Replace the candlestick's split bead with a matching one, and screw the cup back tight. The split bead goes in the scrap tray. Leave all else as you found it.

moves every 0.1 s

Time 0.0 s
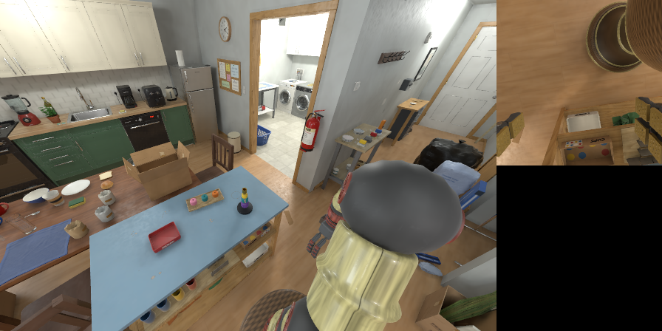C538 R585685342501600500415500447132e545541281

R500499499
B501499504
B505498514
R499498499 B511496527
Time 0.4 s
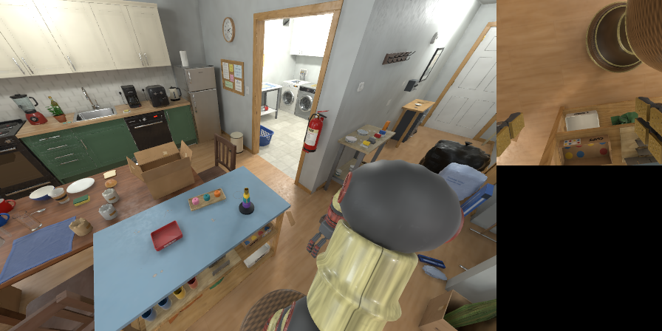C537 R585685343500600500415500447132e545541281

B516494541
B521492553
B525491562
B527490568
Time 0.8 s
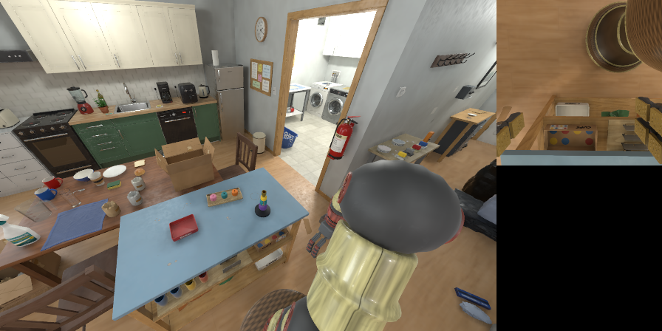C538 R585685343500600500415500447132e545541279

B529489573
B530489575
B529490573
B527491569
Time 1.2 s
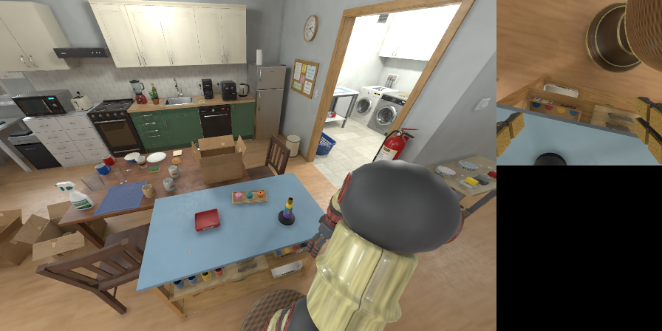C538 R585685342501600500415500447132e545541278

B525491563
B521492554
B516494542
B512495529
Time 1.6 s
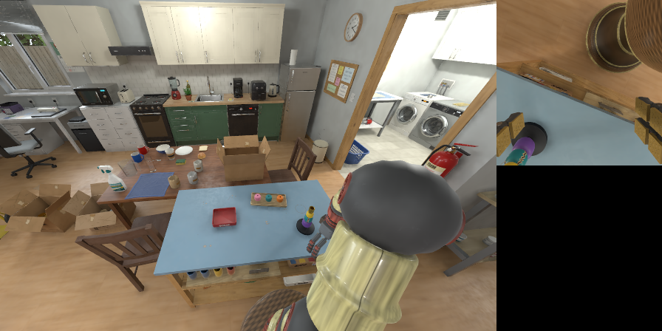C538 R585685342501600500415500447132e545541279

B507497516
hold
hold
hold
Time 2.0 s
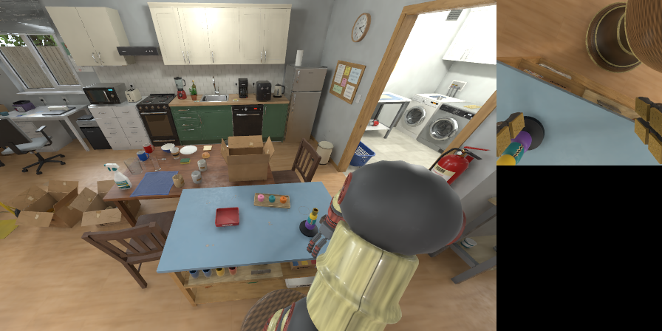C538 R585685342501600500415500447132e545541280

hold
hold
hold
hold
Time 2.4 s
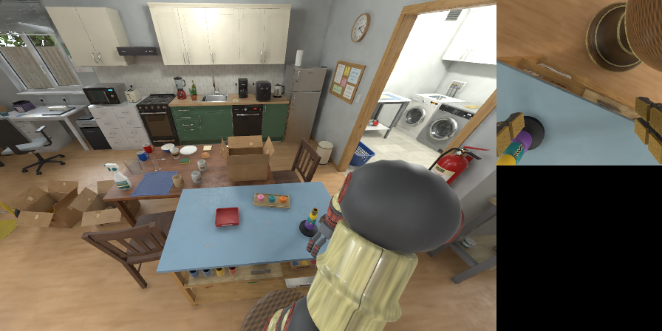C538 R585685342501600500415500447132e545541281

hold
R503499510500522500460
R506500523500544501460
R508501530500554501460
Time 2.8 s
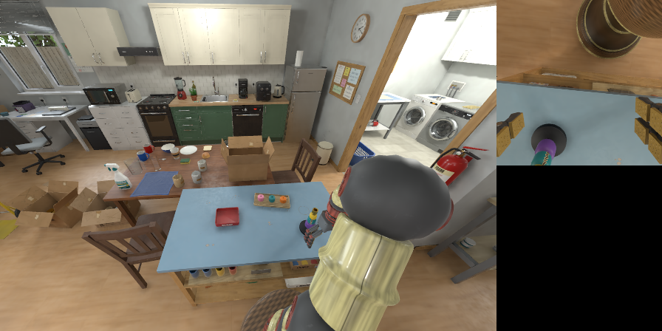C537 R587685350500600500401500487132e547542286

R508501530500557500500
R508500530500558499500
R508500529501557499460
R508500528501557500460
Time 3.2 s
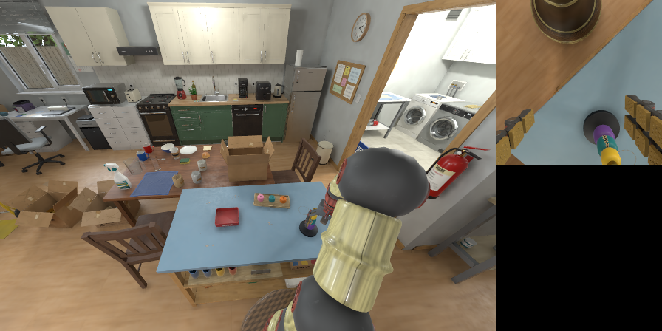C538 R591686363500600499427501568109e552545295

R508500529501558500460
R508500530500558500460
R507500530500557500461
R507500530500557499500
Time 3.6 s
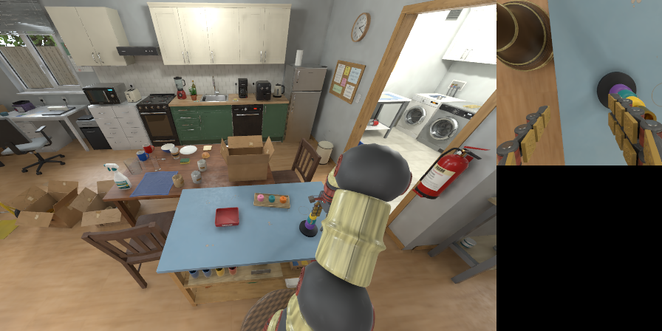C538 R594687376500600499505501600072e556549305

R508500530501558499500
R508500529501558499500
R508500529501558500500
R508500530501558500500
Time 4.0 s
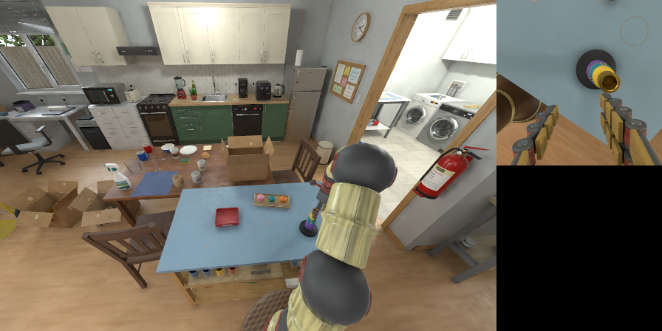C538 R598688390500600499580501560056e559554314

R508500529500558499500
R507500527500553499500
R505500523501545500500
R503499513501527500500
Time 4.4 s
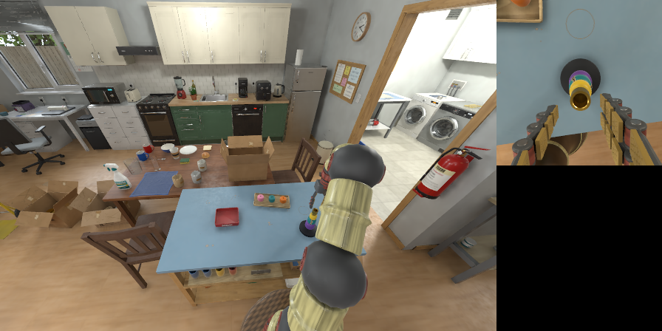C538 R601689401500600499600500491056e562560322

R501498503501510499500
hold
hold
hold
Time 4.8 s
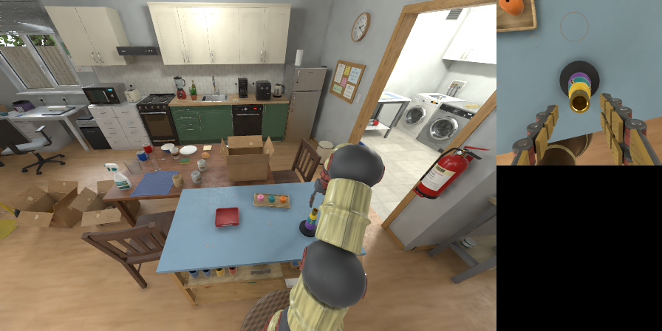C538 R601689401500600500599500487056e562560323

hold
R500498498
hold
hold
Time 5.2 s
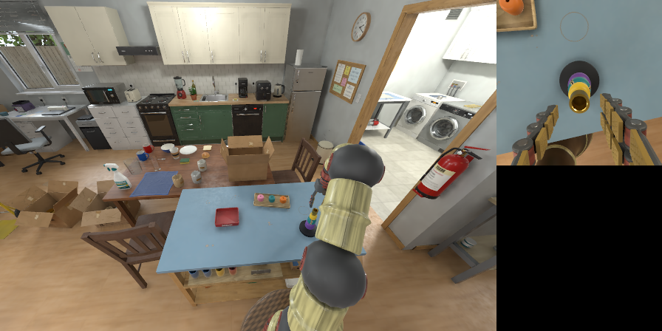C538 R601689401500600500599500488056e562560322

hold
hold
R500514498500504500488
R500528498500507500500
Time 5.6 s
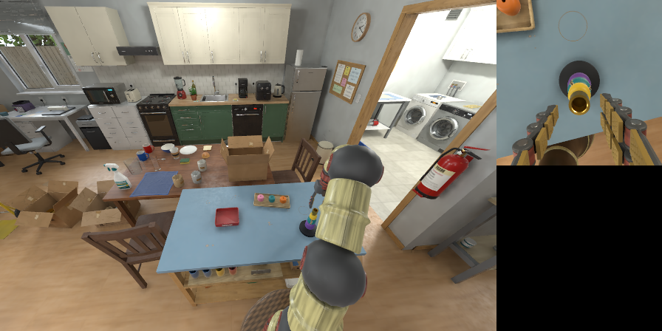C538 R601693401500600500599500484056e563561324

R500531498500507501500
R500522500500506500500
R500511498
R499501498
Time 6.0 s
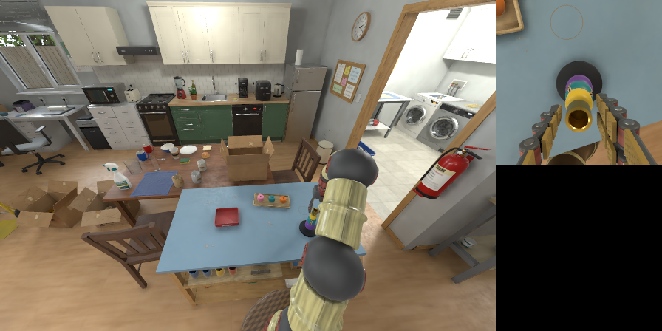C538 R601702401500600499597500477044e565566327

hold
R500498498500500500460
R500499499500500500460
R500499499500500500460
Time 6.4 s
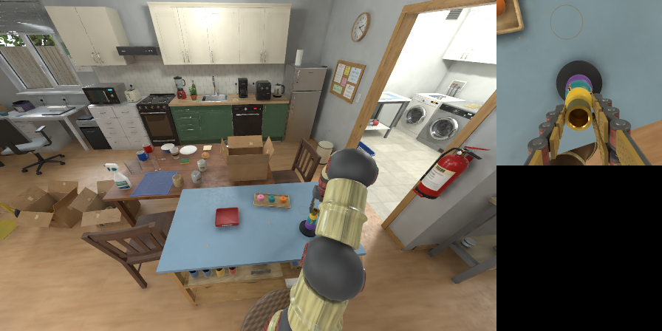C538 R601702401500600499597500477031e565566328

hold
hold
hold
hold
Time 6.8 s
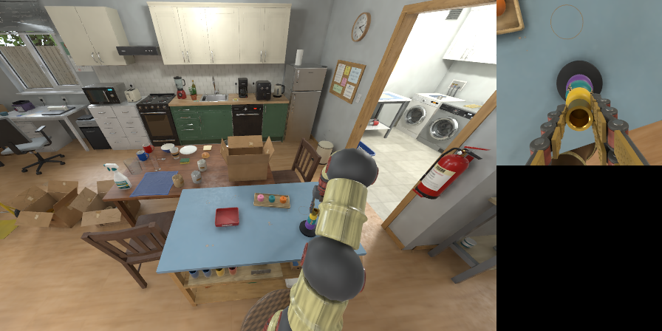C538 R601702401500600499597500477030e565566327

hold
hold
hold
R500499499501492500500
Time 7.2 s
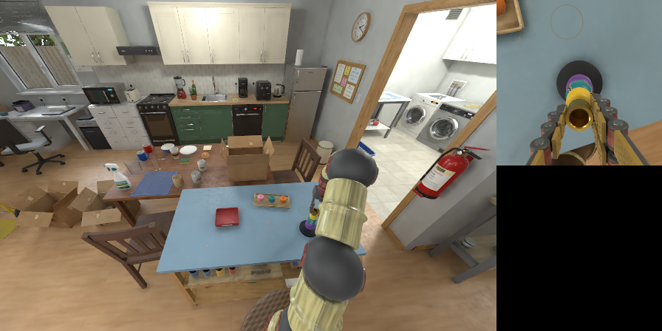C538 R601702401500600499598500478030e565566327

R500500499501482500500
R500500499501466500500
R500500499501453500500
R500500499501447500500
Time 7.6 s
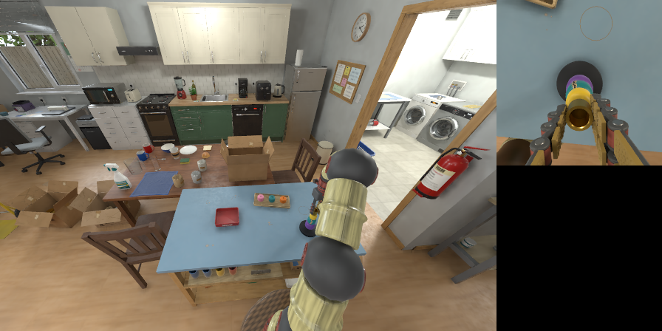C538 R601702401500600500597500523030e565566328

R500500499501445500500
R500500499500445500500
R500500499500445501500
R500500499501445501500
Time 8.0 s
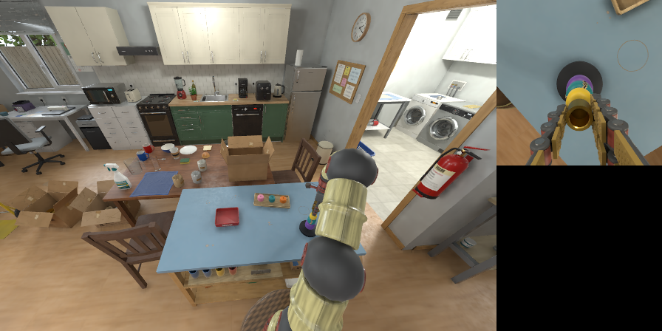C538 R601702401500600500540500592030e565566328

R500500499501446501500
R500500499500446500500
R500499499501445500500
R500499498501445500500
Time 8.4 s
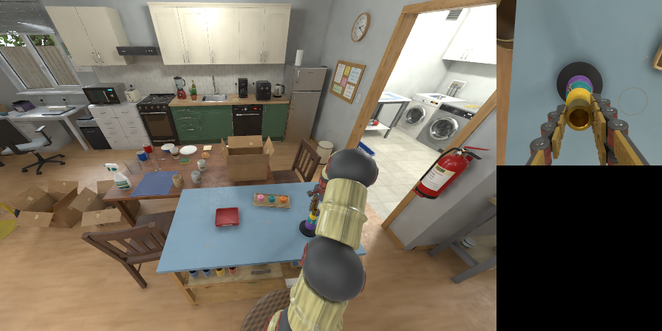C538 R601702401500600500461500592030e565566328

R500499498501445500500
R500499498501445500500
R499499498501446501500
R500499498501446501500
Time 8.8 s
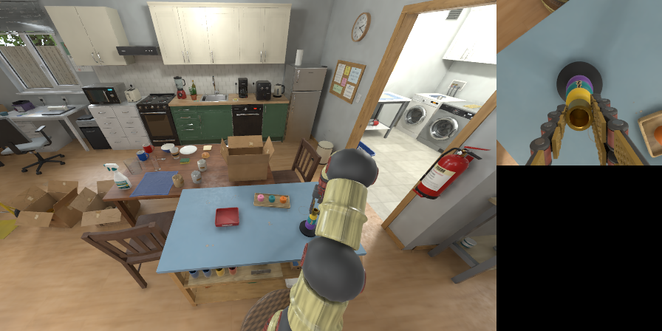C538 R601702401501600500406501535030e565566327

R500499498501446501500
R500499498500446501500
R500499498500446501500
R500499498500446501500
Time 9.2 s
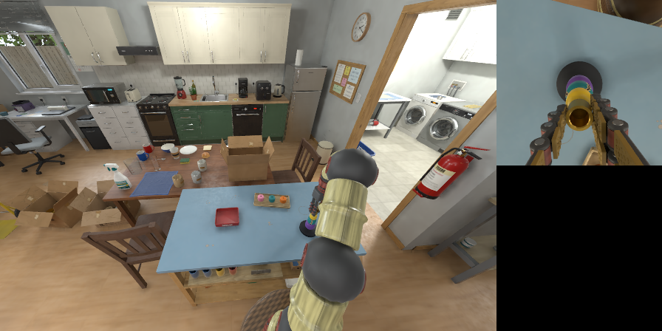C538 R601702401501600500410501456030e565566327

R500499498500446501500
R500499498500445501500
R500499498500445501500
R500499498500446501500
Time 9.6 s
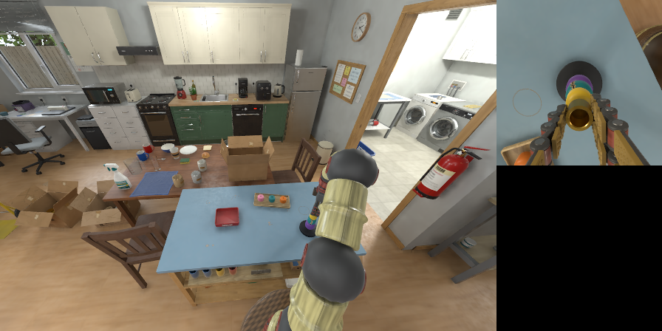C538 R601702401500600500471500404030e565566327

R500499498500446500500
R500499498500446500500
R500498498500446500500
R500498498500446500500
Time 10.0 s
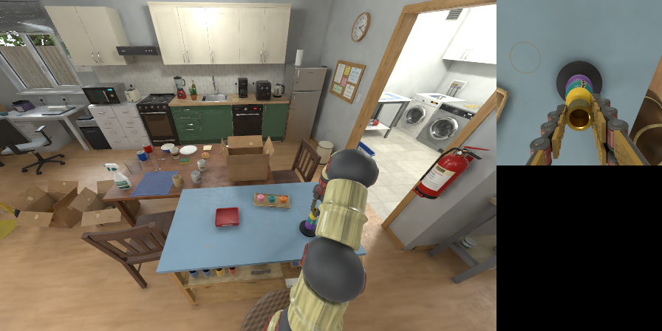C538 R601701401500600500549500413030e565566327

R500498498500449500500
R501498498500468500500
hold
hold
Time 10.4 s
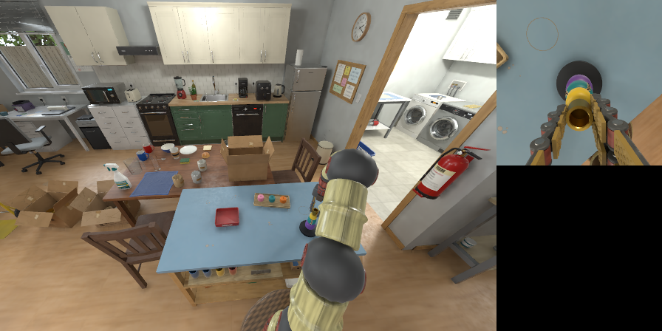C538 R601701401500600500578500438030e565566327

R500498499500500500500
R500498498
hold
hold
hold
R500498498500500500500
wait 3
R500498498500500500510
hold
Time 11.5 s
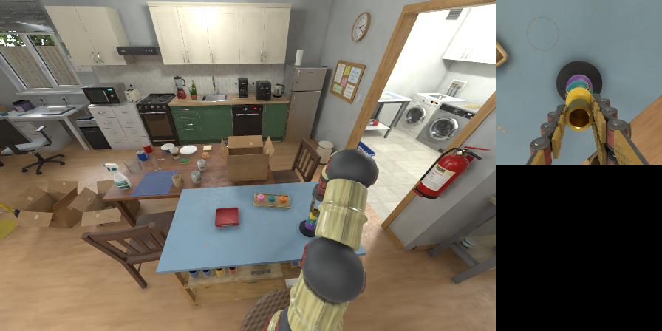C538 R601701401500600500579500439030e565566327

hold
hold
hold
R499498499
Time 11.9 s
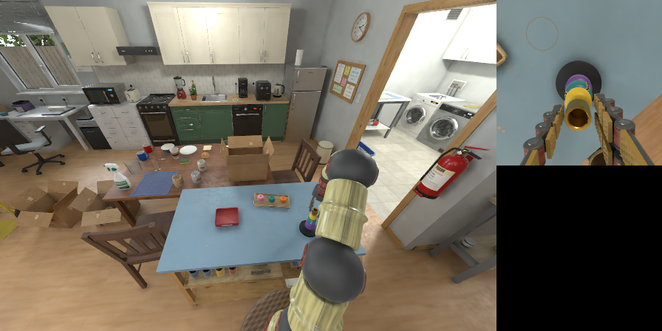C538 R601701401500600499579500438040e565566327

R499498499500501500500
R499498499500515500500
R500499499500537500500
R500499499500551500500
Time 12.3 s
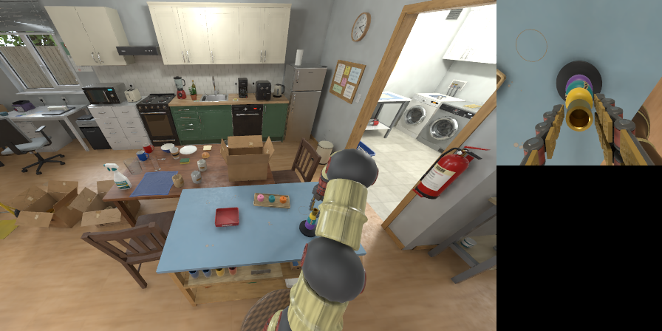C538 R601702401500600499552500414040e565566327

R500498498500555500500
R500498498500556500500
R500498499500556499500
R500498499500555499500
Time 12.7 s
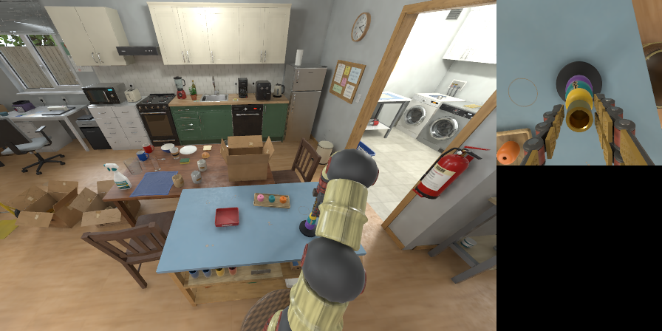C538 R601702401500600500471500404040e565566327

R500498499500555500500
R500498498500555500500
R500498498499555500500
R499498499499555500500
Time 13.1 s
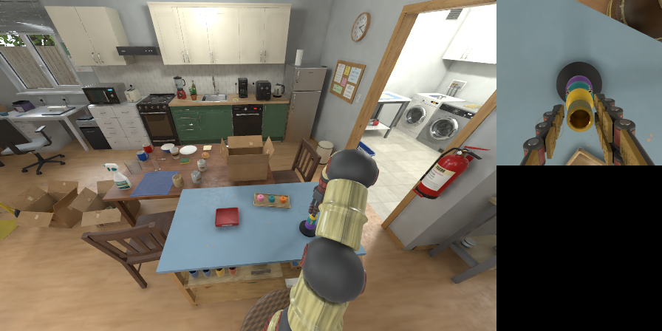C538 R601702401500600500410500457040e565566327

R499498499500555500500
R500498499500556500500
R500498498500556500500
R500498498500555500500
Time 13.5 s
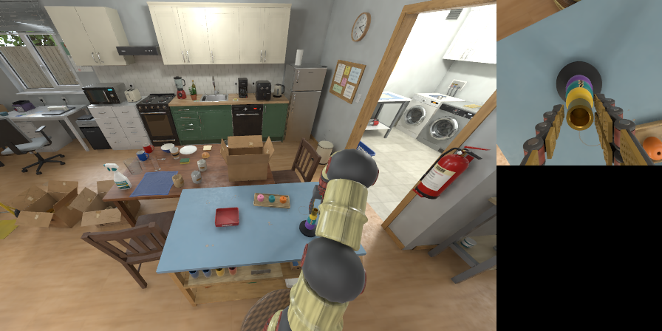C538 R601702401500600500408500539040e565566327

R500498498500555500500
R500498499500555500500
R500498499500555500500
R499498499499555500500
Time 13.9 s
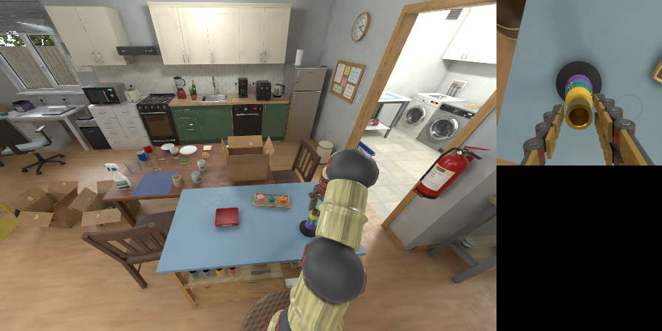C538 R601701401500600500466500594040e565566327

R499498498499556500500
R500499499500556500500
R500499498500555499500
R500498498500555499500
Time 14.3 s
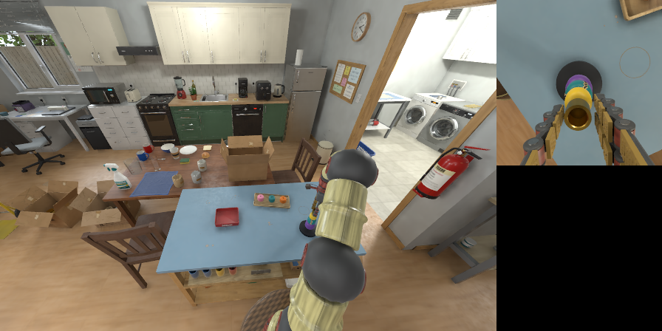C538 R601702401500600499547500588040e565566327

R499498499500555500460
R499498499500555500500
R500498499500555500500
R500498499500541500500
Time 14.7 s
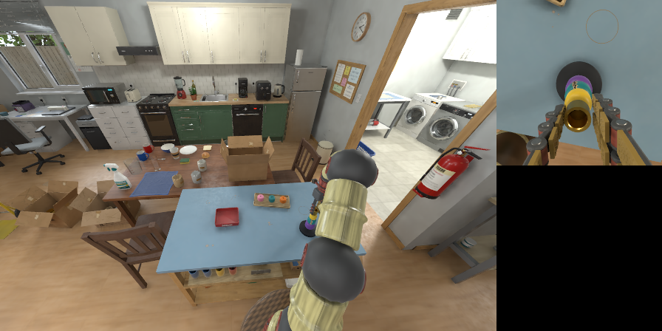C538 R601702401500600499596500527033e565566327

R500498498500519500500
R501498500501490499500
R501498500501463500500
R501498500501448500500
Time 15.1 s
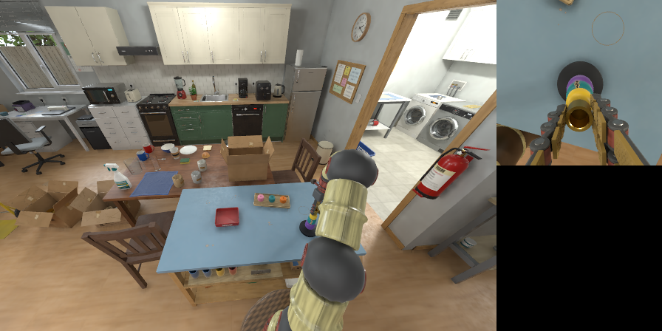C538 R601702401499600499586501550030e565567328

R501498500501444500500
R501498500501443500500
R501498500501443500500
R501498500501443500500
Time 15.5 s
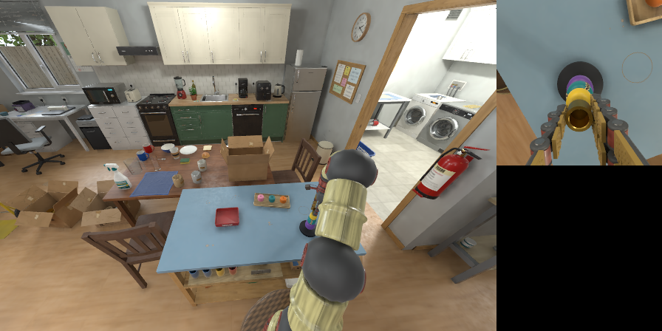C538 R601702401500600499520501598030e565567328

R501498500502443500500
R501498500502443501500
R501497500501443501500
R501497500502444500500
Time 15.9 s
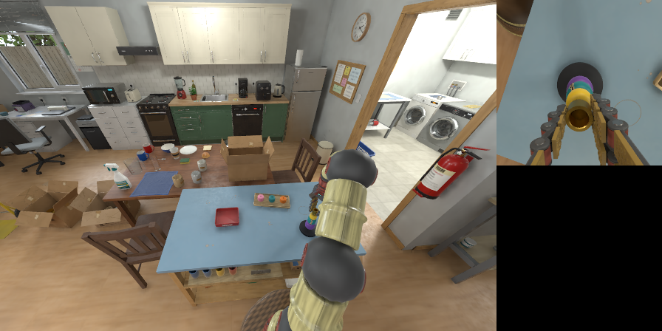C538 R601702401500600499441501581030e565567328

R501498500502444500500
R501497499502443501500
R501497499501443501500
R501498499501443501500
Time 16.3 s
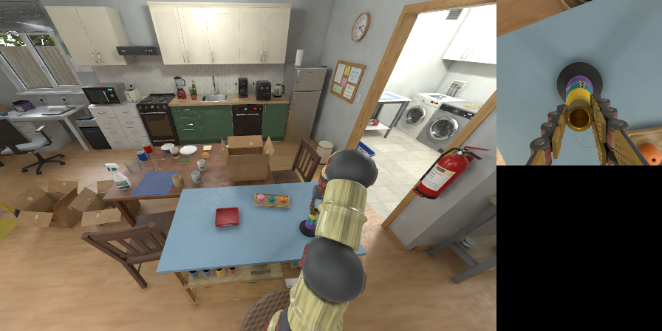C538 R601701401501600499401501511030e565566327

R500498499501443501500
R500498499501443501500
R500498499501443502500
R501497499500444502500
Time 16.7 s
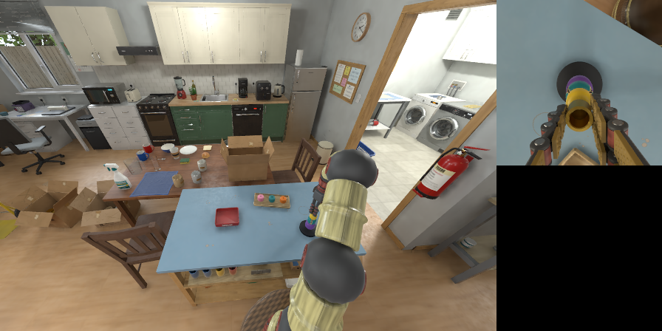C538 R601701401501600500426501433030e565566327

R501498499500444501500
R500498499500443501500
R500498499500443501500
R500498499500443500500
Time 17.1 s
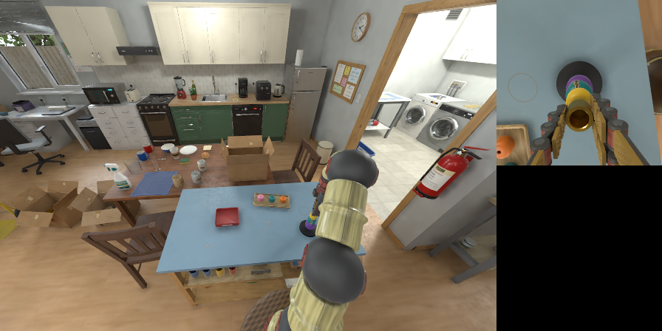C538 R601701401500600500489500401030e565566327

R501497499500443500500
R501497499500443500500
R501497499500444500510
R501497499500458500500
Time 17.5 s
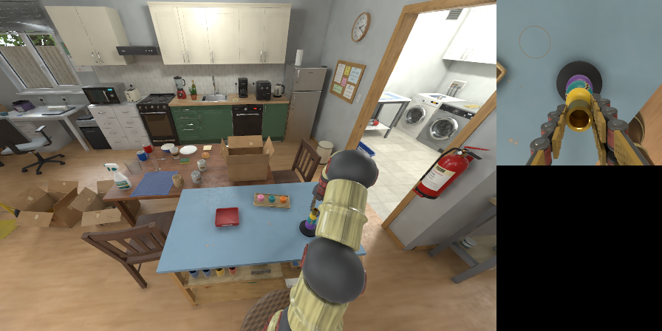C538 R601701401500600500572500431030e565566327

R501497499500480500500
hold
hold
hold
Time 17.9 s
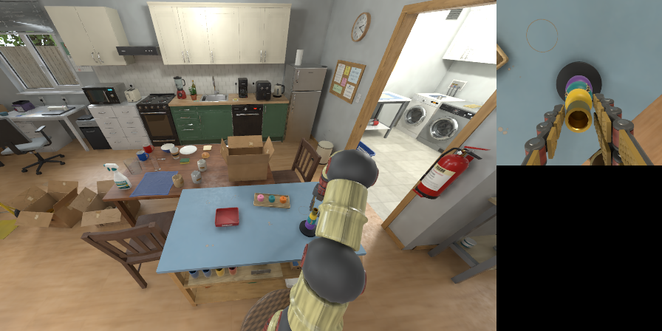C538 R601701401500600500578500438040e565566327

R499499498
hold
hold
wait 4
R499497498
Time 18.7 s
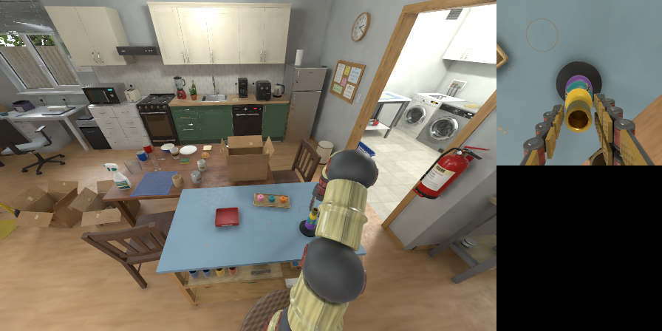C538 R601701401500600499578500438040e565566327

hold
hold
hold
R500499498500523500500
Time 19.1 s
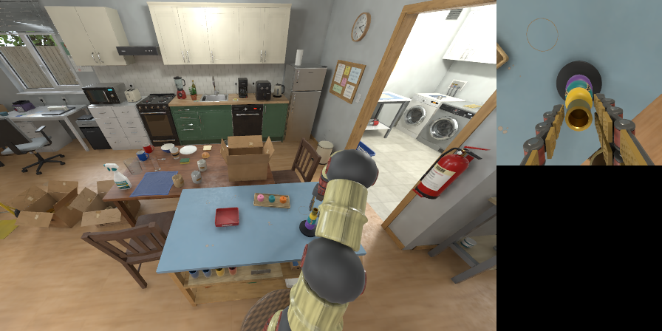C538 R601701401500600499578500438040e565566327

R500498499500546500500
R500498499500555500500
R500498499500556500500
R500498498500556499500
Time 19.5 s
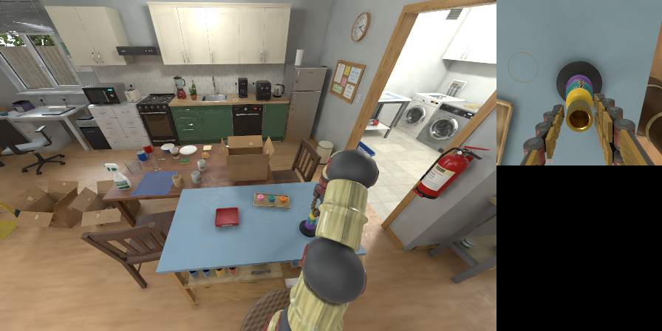C538 R601701401499600500514500401040e565566327

R500498498500555499500
R499498499500555500500
R499499499500555500500
R500499498499555500500
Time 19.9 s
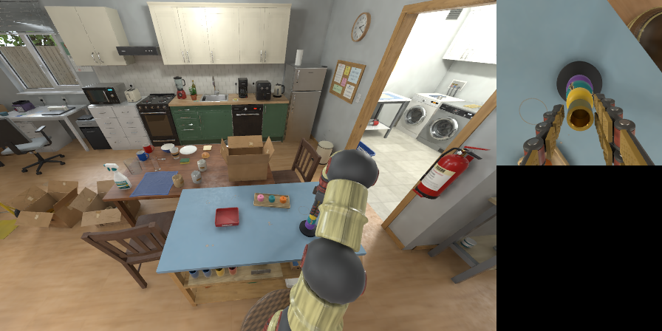C538 R601701401500600500436500423040e565566327

R500498498499555500500
R500498499500556500500
R499498499500556500500
R499498498500555500500
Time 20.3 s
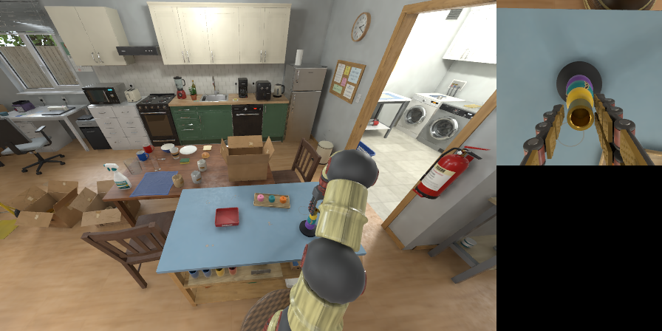C538 R601701401500600500400500496040e565566327

R500498499500555500500
R500498499500555500500
R500498498500555500500
R499498498500555500500
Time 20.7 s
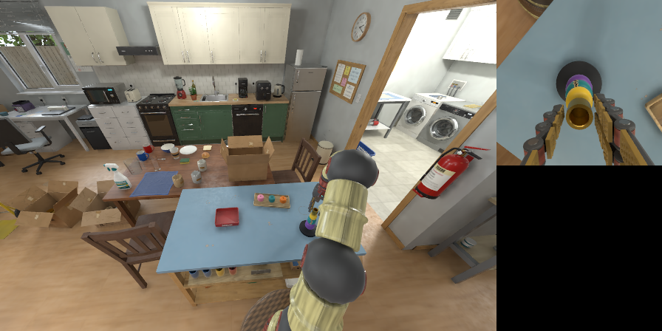C538 R601701401500600500430500571040e565566327

R499498498499556500500
R499498499499556500500
R500498499500555500500
R500498499500555500500
